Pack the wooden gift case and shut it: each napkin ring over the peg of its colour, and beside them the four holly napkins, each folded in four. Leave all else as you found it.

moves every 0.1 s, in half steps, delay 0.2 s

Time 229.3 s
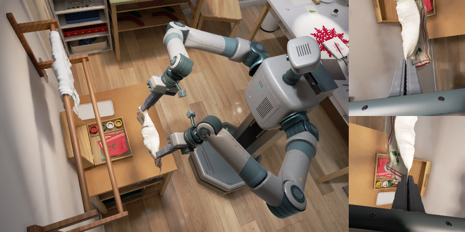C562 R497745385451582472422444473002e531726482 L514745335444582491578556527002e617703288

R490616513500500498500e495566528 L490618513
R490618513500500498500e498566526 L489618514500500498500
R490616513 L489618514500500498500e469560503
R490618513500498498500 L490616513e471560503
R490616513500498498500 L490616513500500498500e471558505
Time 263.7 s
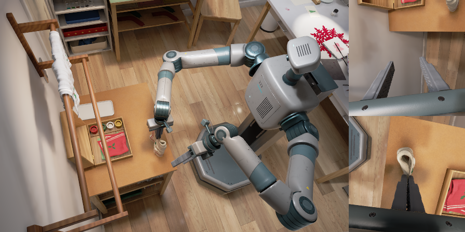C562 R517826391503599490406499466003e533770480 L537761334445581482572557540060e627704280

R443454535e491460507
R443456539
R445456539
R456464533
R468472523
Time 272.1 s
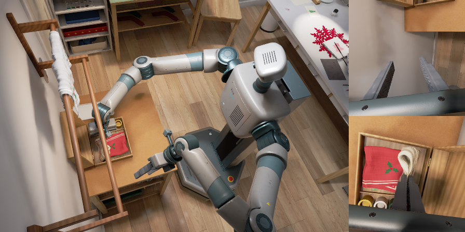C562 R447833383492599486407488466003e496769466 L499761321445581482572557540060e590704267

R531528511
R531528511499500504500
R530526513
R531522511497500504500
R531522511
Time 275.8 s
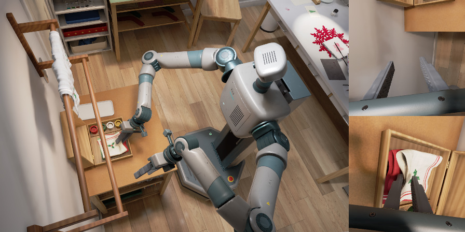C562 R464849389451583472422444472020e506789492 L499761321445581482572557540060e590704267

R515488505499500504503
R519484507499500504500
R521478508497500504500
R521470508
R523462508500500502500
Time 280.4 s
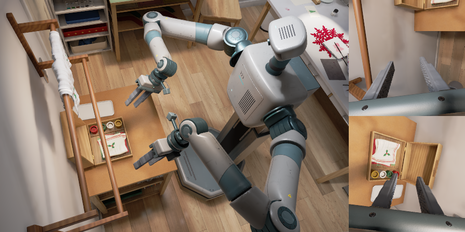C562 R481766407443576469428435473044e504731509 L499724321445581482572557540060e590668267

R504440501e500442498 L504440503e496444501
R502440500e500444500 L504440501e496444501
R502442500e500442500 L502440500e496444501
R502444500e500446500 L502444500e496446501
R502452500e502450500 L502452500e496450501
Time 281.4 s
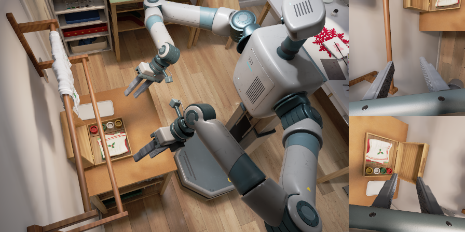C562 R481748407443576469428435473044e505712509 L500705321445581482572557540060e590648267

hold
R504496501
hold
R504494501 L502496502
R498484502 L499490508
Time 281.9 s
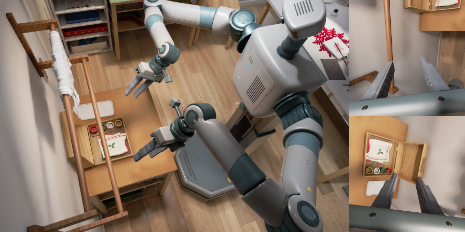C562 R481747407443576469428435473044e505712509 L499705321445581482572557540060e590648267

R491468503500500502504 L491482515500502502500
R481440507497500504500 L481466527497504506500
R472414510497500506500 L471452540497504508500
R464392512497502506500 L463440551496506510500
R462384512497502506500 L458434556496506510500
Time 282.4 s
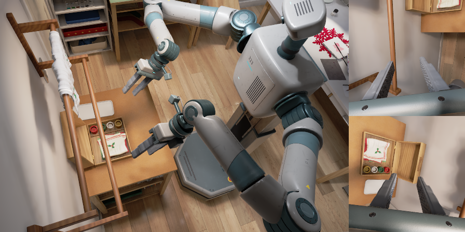C562 R478737407441575469430434474048e504707510 L496700325442580482571560538060e587646269

R460380512497500508500 L458432558496506510500
R460380512497500508504 L458432556494506509500e463462551
R460380512497500508500 L458432556494506511500e465462553
R460378512497500508500 L458430556496506512500e467464553
R460378512497500508500 L458432558496506512500
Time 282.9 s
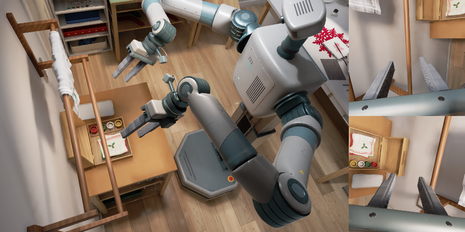C562 R468713410438571467433430476052e503694511 L486686337436575482568566532060e579638279

R460378512497502508503 L458430558496506512500
R460378510497502508500 L458432556496506512500
R460378510497502508500 L459432554496506512500
R460378510497500508500e500440490 L459432554496508512500
R460378510497500508504 L458430556496508512500
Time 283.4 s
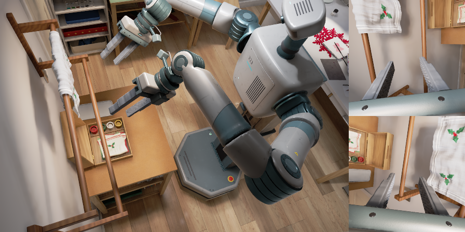C562 R460690412435568466436427478055e502682510 L477673348431570482565571528060e573631290

R460378512497500508500 L460432556496506510500
R460378512496500510500 L460432556496506510500
R462382510 L461434554496506512500
R464388508497502508500 L461436550496506512500
R473410506 L471448538496504510500
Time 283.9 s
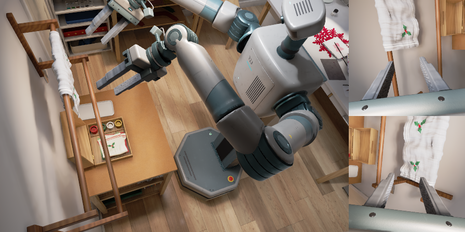C562 R451665415432564465439423479059e502670508 L468660360426565484561576523060e568626302

R483434503499502506500 L482462525497504506500
R492462501499500504500 L492478513
hold
hold
L504498499500500502500
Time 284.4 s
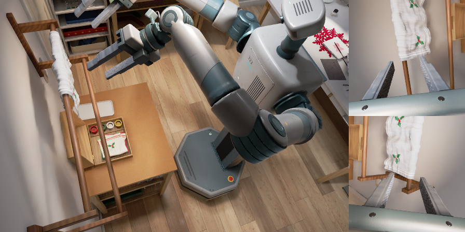C562 R446652416430562465441422480059e502664505 L463652366423562484559578520060e566624309

hold
L504498499
hold
hold
R507498497 L505498495
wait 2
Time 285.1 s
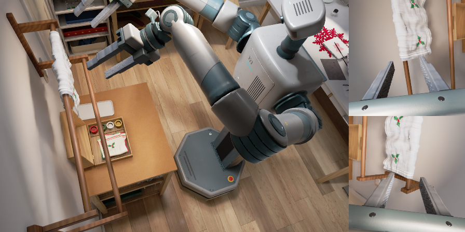C562 R446652416430561464441421480059e502664505 L463652366422561484558579520060e566624309

hold
R505496497 L505498497
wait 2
R497500495502500498500 L499502496499500504500e498502500
R487504494503500494500 L491508494499500508500
R469512489504500487500 L477520490496500513500
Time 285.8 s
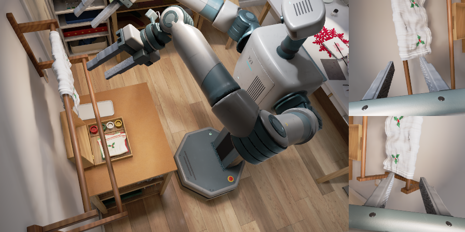C562 R446652416430562465441422480059e502664504 L463652366422561484558579520060e566624308

R454518484508500479500 L464530486493500519500
R440522480509500473500 L454540484492500525500
R435524479511500471500 L450542484491500527500
R439526480511500473500 L452540484491500527500
R444526483508500479500 L454536484492500523500
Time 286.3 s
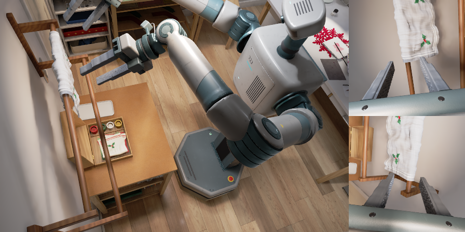C562 R436656413440573468430433476059e500662495 L455659363415549481546587516060e563629307

R456526487505500485500 L458530487493502517500
R463530488504502490497 L460524487496502512497
R471532489503502496497 L462520486
R473534489 L462518484
R477534490 L464516484
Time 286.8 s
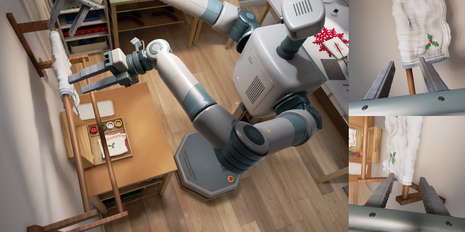C562 R425664410450582471422443474056e498660485 L444666360409538480536593512057e558636306

R479532490 L466514484
R485526491 L474510488e486514510
R491518494 L483508491
hold
R502502498500500500500
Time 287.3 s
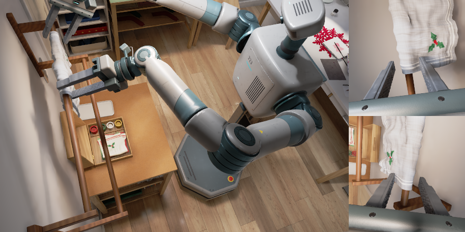C562 R420670408449581472422442474056e497664483 L437669358409538480536593512057e556639307

hold
R505498497500500500497 L504498499500500500497
hold
L502498498500500500497
R504498499500500500497
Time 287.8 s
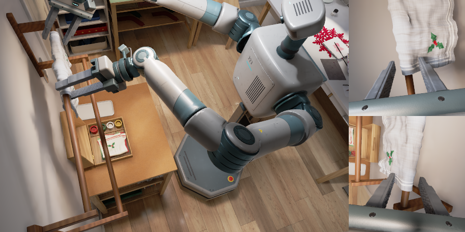C562 R420670408449581472422442474053e496664483 L437669358409538480536593512054e555639307

L504496499500500502497
R506496499500500500497
L505498497500500500497
R504496499500500500497 L505498497
L505498497500500500497
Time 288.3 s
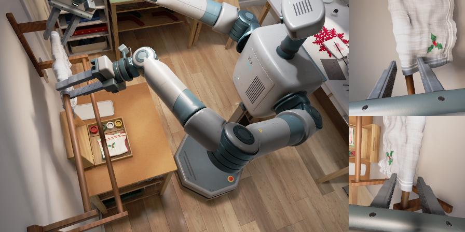C562 R420670408449581471422443474047e496664483 L437669358409537480535593512045e555640307

R504498499500500500497
L504498499500500500497
R504498499500500500497
L504498499500500500497
R505496497500500500497
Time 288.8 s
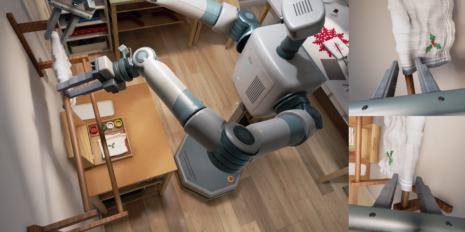C562 R420670408450581471422443474038e496664483 L437669357409537480536593512039e555640307

L504498499502500500497
R505496497500500500497
R504498499 L504498499500500500497
R504498499500500500497
L504496499500500502497
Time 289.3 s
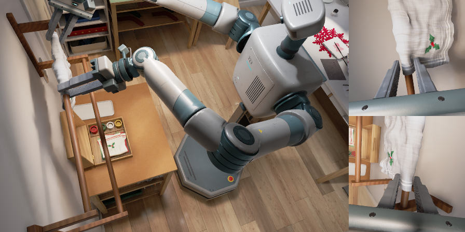C562 R420670408450582471422443474032e496664483 L437669358409538480536593512030e555640307

R504498499500500502497
L505498497500500500497
R504498499500500500497
L504498499500500500497
R504496499500500500497
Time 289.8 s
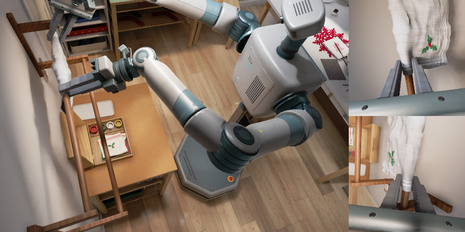C562 R420670408449581471422442474023e496664483 L437669357409537480536593512024e555640307

L504498499500500500497
R506498499502500500497
L504498499500500500497
hold
R506498499500500500500
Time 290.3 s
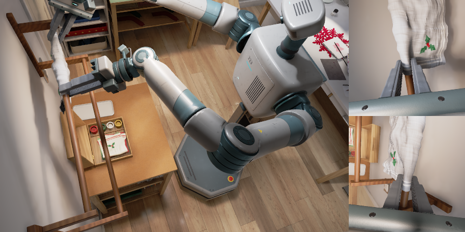C562 R420670408449581472423442474020e496664483 L437669357409537480536593512020e555640307

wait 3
L504496499
R508496499 L506496499
R508494499 L508496501
R510492500 L510494502
R512490500 L512494502
R514488502 L516492503
R514486502500500500497 L518492503
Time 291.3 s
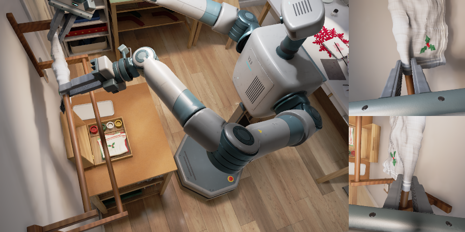C562 R420670408449581472423443474020e497664483 L437669357409537480536593512020e556639307

R516484503 L519490505
R516484503 L519490505
R516484501 L517490505
R516484501 L518492503
R514486500 L518492503
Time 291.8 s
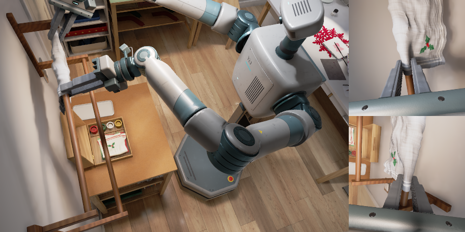C562 R421669409449581472423443473020e497663484 L439669358409537480536593512020e556638307

R514486500500500500497 L516492503500500500497
R510492500500500500497 L510494502500500500497
R506492499 L508496499
R504492499500500500497 L508498499500500500497
R506490499e502490498 L510496500
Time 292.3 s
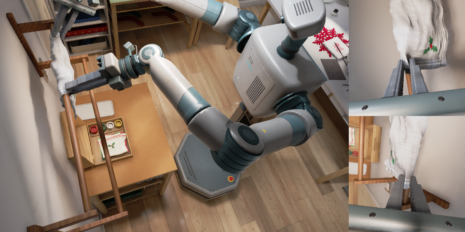C562 R423666409449581471423442474014e497663484 L441667359409537480536593512015e557638307

R510490500500500500497 L512494500500500500497
R512490502 L514492500
R512490502500500500497 L512494502500500500497
R508492499 L510496502
R506494499
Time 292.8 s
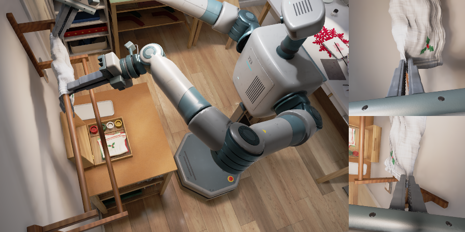C562 R424665410449581471423443474002e497661485 L443667359409537480536593512003e558637306

hold
R504496499
hold
hold
hold
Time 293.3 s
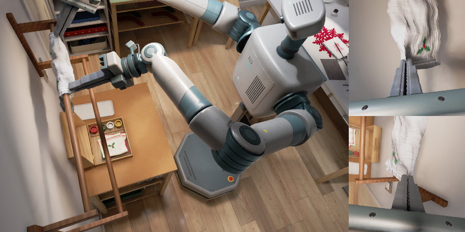C562 R424665410449581471422443474002e498661485 L443667360409538480536593512003e558637306

hold
hold
hold
hold
hold
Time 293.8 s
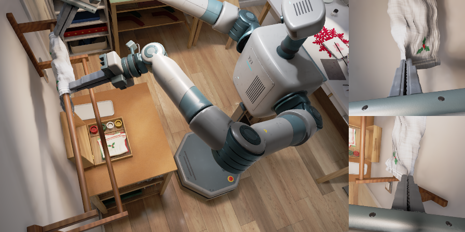C562 R424665410449581471422443474002e498661485 L443667360409538480536593512003e558637306

hold
R504494499500500502497 L506494499502500500497
R504490499 L506488499502500498500
R506480499499500504500 L504478499503500494500
R508472499499500506500 L504468499503500492500
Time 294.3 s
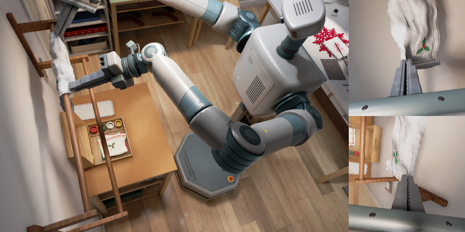C562 R424664410449581471423442474002e498660485 L443667360409538480536593512002e558637306

R510462500497500508500 L506460499504500488500
R510458500496500510500 L506452499504500487500
R510454502496500510500 L506448499505500485500
R510454502496500510500 L506448499505500485500
R510454502496500510500 L506450499507500485500
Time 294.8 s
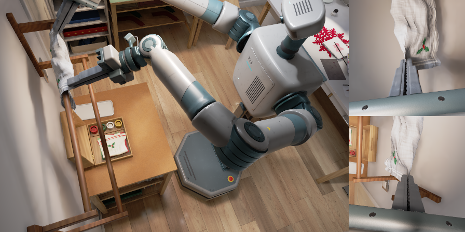C562 R425658410445578470425438475002e498658486 L443660360413545481543589514002e559632309

R510454500496500512500 L506448499506500487500
R510452500496500512500 L506448499506500487500
R512452500496500512500 L510446500504500487500
R518446503496500512500 L516444503504500487500
R522442504496500512500 L522440504504500488500
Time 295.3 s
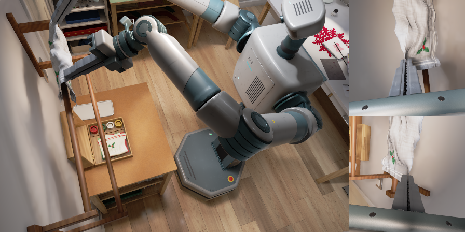C562 R426648410439573468431432477002e500655487 L444648360419556484553583518002e560627314

R530436505496500513500 L527438507504500488500
R534438506496500513500 L534438506504500490500
R544448501 L544446501504500490500
R555460497 L555460497504500490500
R569480489500500500500 L569478489504498490500
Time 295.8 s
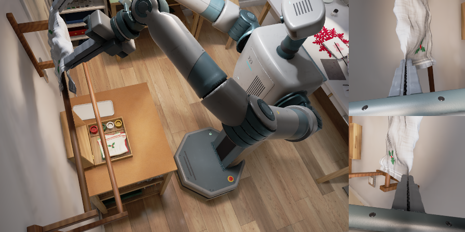C562 R431636412433566466437425479002e501651489 L449636361424563485560578520002e562622319

R578496483503500494500e506486501 L578496483504498490500
R579512475504500490500 L580514473504500488500
R574526468504500488500 L574528468504500487500e529500448
R562544458505500485500 L562546458505500483500
R547560447507498483500e496496475 L547560449505500481500
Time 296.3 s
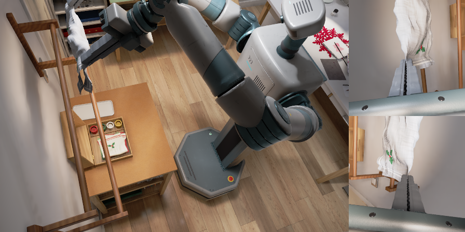C562 R444635409435568467435427478002e502649490 L462635359427567486564573522002e569619310

R536572441507498481500e495498469 L536572441507500481500
R531576438507500481500 L531578438507500481500
R530572442505500483500 L530572440507500483500
R527564448505500485500 L527564448505500483500
R523548461504500488500 L523548461504500487500
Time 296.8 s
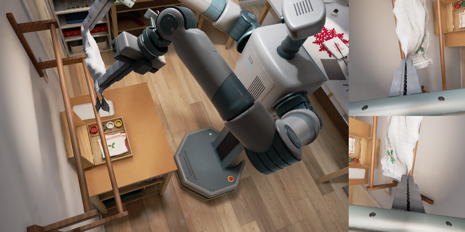C562 R453650397445578470426438475002e501649483 L471650346438577490574563525002e572625298

R516532474503500492500 L516532474
R510516487 L512516490
R507506497500500498500 L507506497500500498500
hold
hold
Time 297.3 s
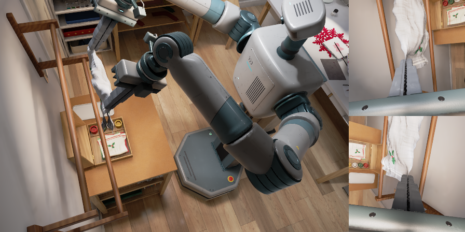C562 R456657391449581472423442474002e499652479 L473657341442581491577558527002e573629293

hold
L504498499
hold
hold
R502496502
